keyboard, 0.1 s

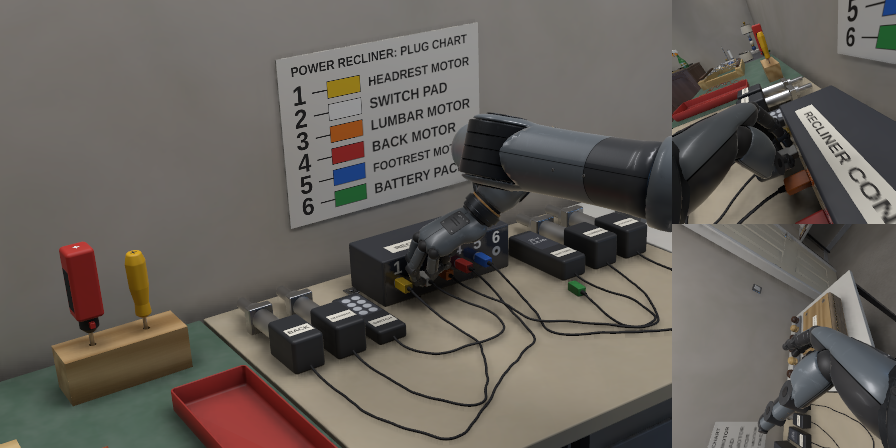R 733 371 1389, -68 -7 73, 66 37 65, 96, tips 17 -13 122, 29 106 123, 6 107 125, -18 107 121. L 103 703 1554, -25 93 27, 85 9 51, 10, tips 16 -33 123, 25 -60 124, 6 -59 124, -14 -43 57. Camera 754, -2 36 93, 100 7 0

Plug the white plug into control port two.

L> thumb 0 6 2 index 0 -4 1 middle 0 -3 1
